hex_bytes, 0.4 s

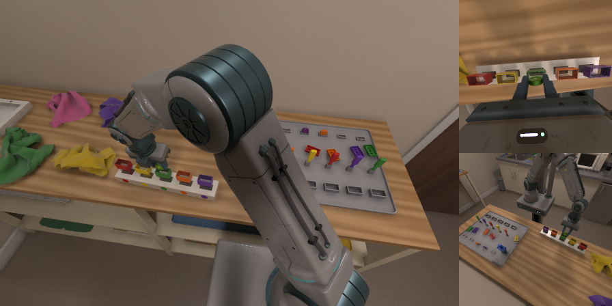R -232 586 405, 4 98 19, 98 0 -20, 30. Base. Camera 1573, 0 79 61, 100 0 0

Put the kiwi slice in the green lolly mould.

7FA8028127F580181BBBF800800800
